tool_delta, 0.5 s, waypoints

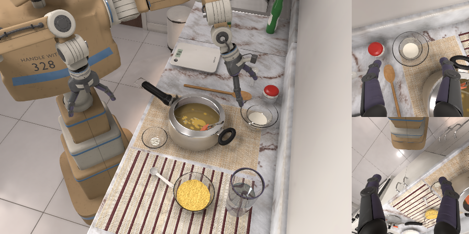R -282 735 619, 0 100 0, 88 0 48, 126, tips 0 -74 146, 0 74 147. L 264 762 718, 50 82 -27, -48 0 -88, 126, tips 0 75 146, 0 -75 146. Camera 919, 0 79 61, 100 0 0

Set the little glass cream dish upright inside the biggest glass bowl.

R499500500 L494500470500498501500t500500500i500500500
